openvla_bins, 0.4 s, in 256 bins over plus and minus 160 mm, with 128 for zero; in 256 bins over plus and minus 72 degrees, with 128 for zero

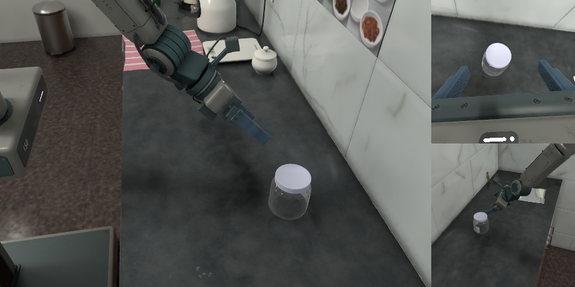R 77 -35 737, 73 58 36, 15 38 -91, 110. Camera 685, 1 -75 -66

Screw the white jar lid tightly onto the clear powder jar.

done
